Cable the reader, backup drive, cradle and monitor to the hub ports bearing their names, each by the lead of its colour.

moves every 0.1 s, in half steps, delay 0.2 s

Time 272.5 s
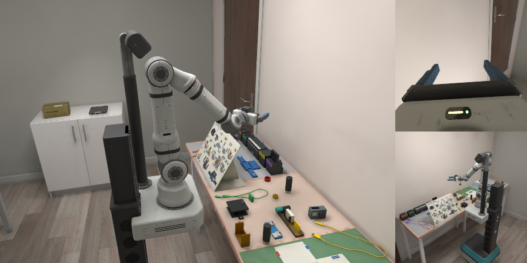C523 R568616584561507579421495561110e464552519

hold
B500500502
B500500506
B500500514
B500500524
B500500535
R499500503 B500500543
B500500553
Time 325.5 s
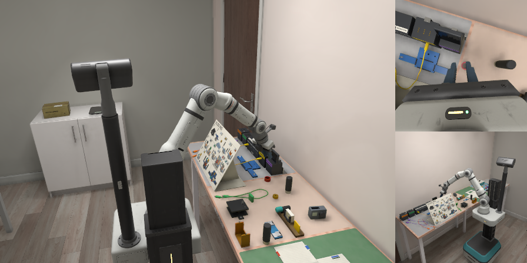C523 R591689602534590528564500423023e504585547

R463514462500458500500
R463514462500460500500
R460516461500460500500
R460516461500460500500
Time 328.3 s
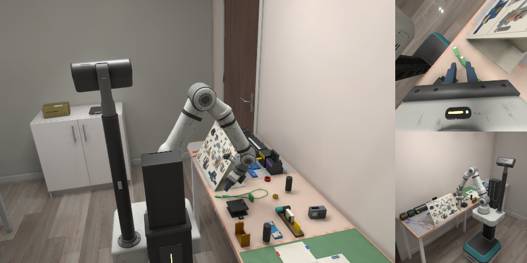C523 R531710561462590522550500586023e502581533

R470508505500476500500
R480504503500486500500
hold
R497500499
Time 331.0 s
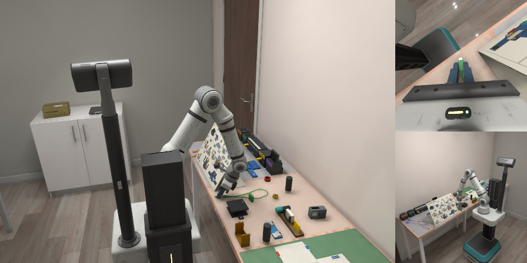C523 R521723564458590513530500595011e509586541

hold
R500502500
R500496500500502500500
R501488502
R503480501500502500500
R505472502500504500500
R509464501501506502500
R511456502501508502500
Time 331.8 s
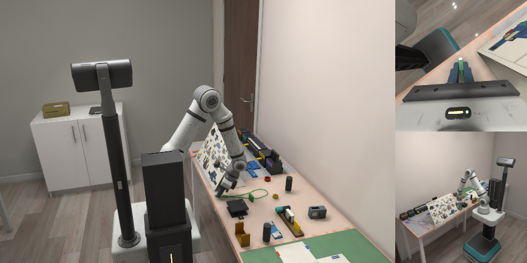C523 R521722564459590514531500595011e507585540

R514450503501508502500
R515444505501508502500
R517438505501510502500
R521430505501514502500
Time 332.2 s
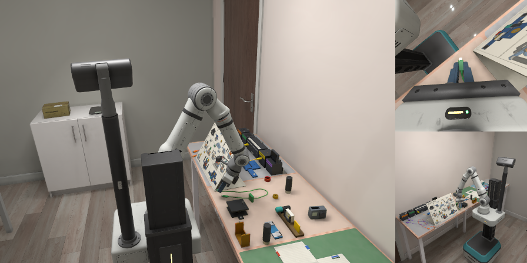C523 R524712565459589517537500593011e500580536

R524424506501514502500
R524416508501516504500
R527410509501516504500
R529404509501518504500
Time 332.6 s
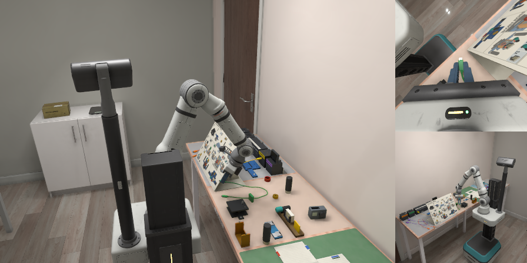C523 R528697566459589521545500589011e492576532

R531402508501520502500
R529400511501520502500
R529400511503520503500
R527402511503520503500
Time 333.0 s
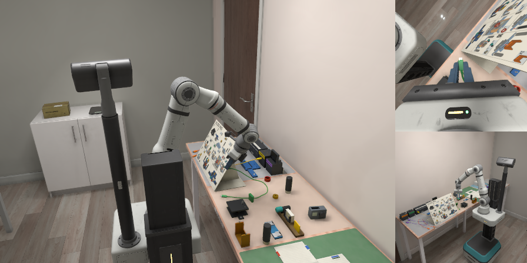C523 R534678567461588527557500582011e483572527

R527402511503520503500
R521400511501520504500
R517398511501520504500
R512398510503520501500
